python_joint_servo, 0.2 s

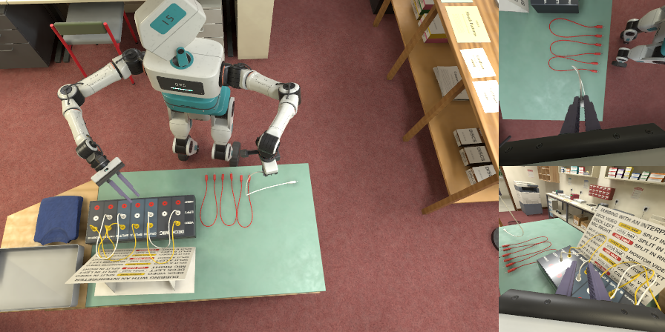R joints 91 46 -83 85 -68 40 -26, 655 -96 199, 50 71 -48, 82 -58 0, 26. L joints 133 52 -113 69 -72 111 -53, 479 425 264, -1 3 -100, -93 -37 0, 11. Torso joints 356. Base. Camera 962 401 1507, -37 -3 -93, -15 99 2
right.servo_j([1.587, 0.804, -1.454, 1.477, -1.179, 0.690, -0.445])
right.gripper.move(0.026)
left.servo_j([2.316, 0.906, -1.970, 1.208, -1.255, 1.936, -0.927])
left.gripper.move(0.011)
torso.move(0.356)
base.move(0.000, 0.000, 0.000)

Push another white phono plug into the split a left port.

right.servo_j([1.586, 0.804, -1.454, 1.477, -1.178, 0.690, -0.446])
left.servo_j([2.377, 0.862, -1.962, 1.152, -1.122, 1.941, -0.865])
left.gripper.move(0.000)
